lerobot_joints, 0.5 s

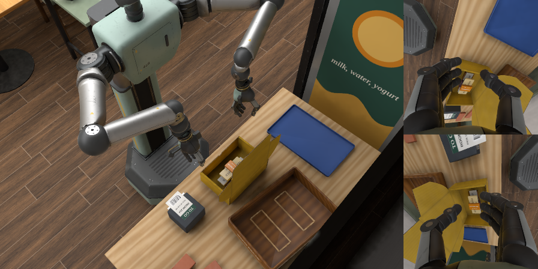R joints 104 39 -107 124 -72 -12 2, 491 -140 249, 28 7 -96, -95 15 -27, 35, tips 0 -27 145, 23 26 147, 0 26 147, -23 26 147. L joints 97 47 -109 127 -72 -17 7, 463 197 200, 24 -2 -97, 92 33 22, 35, tips 0 28 145, 23 -26 146, 0 -26 147, -23 -26 146. Torso joints 795. Base. Camera 1070 -594 1646, -40 34 -85, 71 70 -5
{"right_j1.pos": 103.9, "right_j2.pos": 39.1, "right_j3.pos": -107.0, "right_j4.pos": 124.4, "right_j5.pos": -71.6, "right_j6.pos": -11.6, "right_j7.pos": 1.9, "right_grip.pos": 28, "right_thumb_x.pos": 0.0, "right_thumb_y.pos": -27.1, "right_thumb_z.pos": 144.8, "right_index_x.pos": 23.0, "right_index_y.pos": 25.5, "right_index_z.pos": 146.6, "right_middle_x.pos": 0.0, "right_middle_y.pos": 25.5, "right_middle_z.pos": 146.6, "right_ring_x.pos": -23.0, "right_ring_y.pos": 25.5, "right_ring_z.pos": 146.6, "left_j1.pos": 97.4, "left_j2.pos": 47.1, "left_j3.pos": -108.8, "left_j4.pos": 126.8, "left_j5.pos": -72.1, "left_j6.pos": -17.3, "left_j7.pos": 6.7, "left_grip.pos": 28, "left_thumb_x.pos": 0.0, "left_thumb_y.pos": 27.5, "left_thumb_z.pos": 145.0, "left_index_x.pos": 23.0, "left_index_y.pos": -25.8, "left_index_z.pos": 146.3, "left_middle_x.pos": 0.0, "left_middle_y.pos": -25.7, "left_middle_z.pos": 146.6, "left_ring_x.pos": -23.0, "left_ring_y.pos": -26.0, "left_ring_z.pos": 146.5, "t1.pos": 795.4, "forward.pos": 0.0, "left.pos": 0.0, "turn_left.pos": 0.0}

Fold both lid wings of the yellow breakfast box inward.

{"right_j1.pos": 105.4, "right_j2.pos": 36.9, "right_j3.pos": -106.4, "right_j4.pos": 96.1, "right_j5.pos": -70.9, "right_j6.pos": 8.0, "right_j7.pos": -29.5, "right_grip.pos": 28, "right_thumb_x.pos": 0.0, "right_thumb_y.pos": -27.1, "right_thumb_z.pos": 145.3, "right_index_x.pos": 23.0, "right_index_y.pos": 25.4, "right_index_z.pos": 147.0, "right_middle_x.pos": 0.0, "right_middle_y.pos": 25.4, "right_middle_z.pos": 147.0, "right_ring_x.pos": -23.0, "right_ring_y.pos": 25.4, "right_ring_z.pos": 147.0, "left_j1.pos": 107.4, "left_j2.pos": 41.5, "left_j3.pos": -108.2, "left_j4.pos": 111.9, "left_j5.pos": -70.8, "left_j6.pos": -1.6, "left_j7.pos": -17.6, "left_grip.pos": 28, "left_thumb_x.pos": 0.0, "left_thumb_y.pos": 27.1, "left_thumb_z.pos": 145.2, "left_index_x.pos": 23.0, "left_index_y.pos": -26.0, "left_index_z.pos": 146.3, "left_middle_x.pos": 0.0, "left_middle_y.pos": -25.9, "left_middle_z.pos": 146.6, "left_ring_x.pos": -23.0, "left_ring_y.pos": -25.8, "left_ring_z.pos": 146.8, "t1.pos": 794.5, "forward.pos": 0.0, "left.pos": 0.0, "turn_left.pos": 0.0}
